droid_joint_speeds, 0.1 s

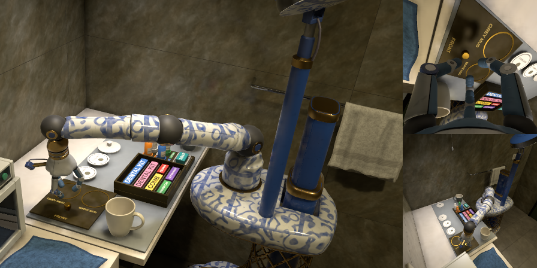R joints -52 69 -54 38 40 90 111, 575 336 928, 0 -17 -99, 1 -99 17, 36, tips 0 -26 146, 23 13 146, -23 13 146. Torso joints 513. Base. Camera -69 1313 1798, 19 -85 -48, -95 -28 11

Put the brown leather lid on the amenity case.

[0.00, -0.02, 0.02, 0.00, -0.02, 0.01, 0.01, 0.75, 0.000, 0.000, 0.000, 0.000, 0.000, 0.000, 0.000, 0.000, 0.000, -0.101, 0.000, 0.000, 0.00]
